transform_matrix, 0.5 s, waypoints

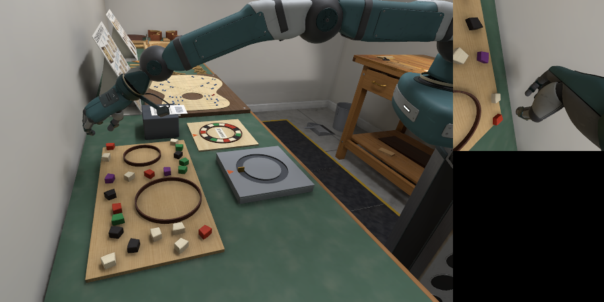R 853 266 104, 49 -31 -81, 54 84 0, 18, tips 15 24 124, 15 69 125, 6 44 75. Base. Camera 376 767 429, 23 -83 -51, -95 -31 6
matrix: -0.683 0.540 0.493 0.853 0.439 0.842 -0.313 0.266 -0.584 0.003 -0.812 0.104; gripper: 0.018; thumb: 0.015 0.024 0.124; index: 0.015 0.069 0.125; middle: 0.006 0.044 0.075
base: 0.000 0.000 0.000

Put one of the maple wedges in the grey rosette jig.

matrix: -0.684 0.539 0.491 0.853 0.435 0.842 -0.319 0.264 -0.585 -0.005 -0.811 0.041; index: 0.015 0.070 0.125
